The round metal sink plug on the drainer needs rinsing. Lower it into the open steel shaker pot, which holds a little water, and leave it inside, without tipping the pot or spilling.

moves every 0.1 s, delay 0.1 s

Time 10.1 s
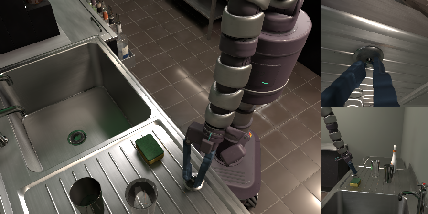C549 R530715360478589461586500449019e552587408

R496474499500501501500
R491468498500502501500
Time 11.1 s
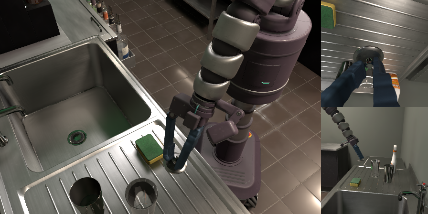C549 R507672356468588466580506440019e561559411

R456475499500503502500
R451484499499503502500
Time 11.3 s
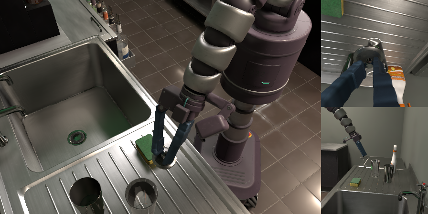C549 R500668355467589468579507439019e558559412

R449495497499503503500
R447501492499503503500
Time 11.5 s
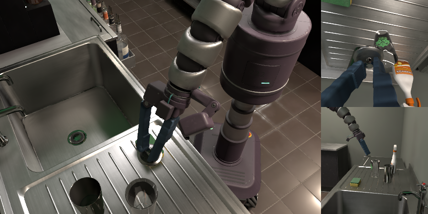C549 R490666355465589470577509437019e550562412

R451505485498503503500
R454507479497503503500e459531493
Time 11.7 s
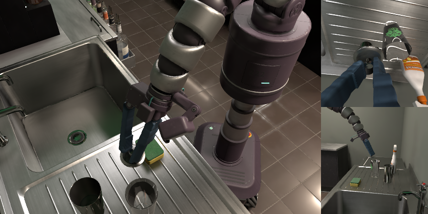C549 R476667352462588472574511434019e542568412

R457508474497503503500e463532487
R461510474498503503500e470536482
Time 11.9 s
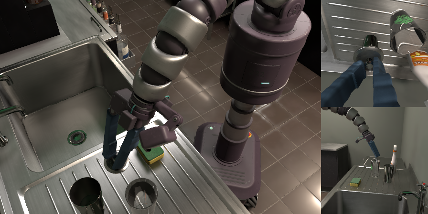C549 R468669348462588473573511433019e533576409

R466510477498503504500
R473508481498503505500
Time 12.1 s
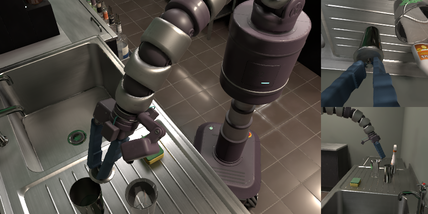C549 R460671343461588473572511431019e527585406

R481504486498503505500e494530486
R488503490499502504500
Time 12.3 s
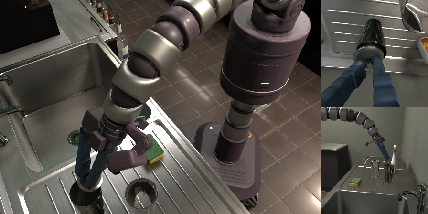C549 R454673339458587474570512429019e525592403

R494502496
hold
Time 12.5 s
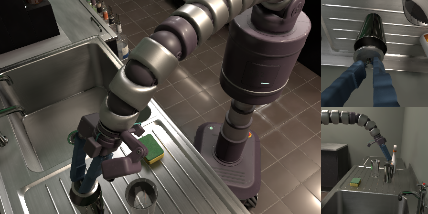C549 R452674337456586474569514429019e525595401

hold
hold
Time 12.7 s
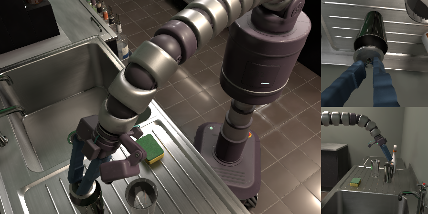C549 R452674337455586474568514428019e525595402

hold
hold
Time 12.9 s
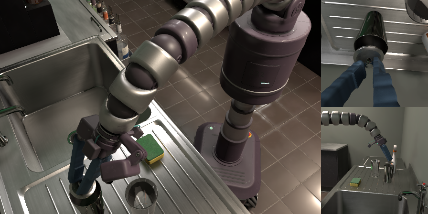C549 R452674337456586474569514429019e525595401

R502504500501501499500
R502510499502501498500
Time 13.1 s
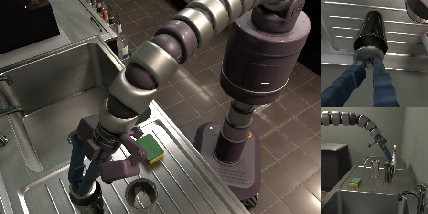C549 R452675337456586475568514428019e524597401

R502517499
R501520500
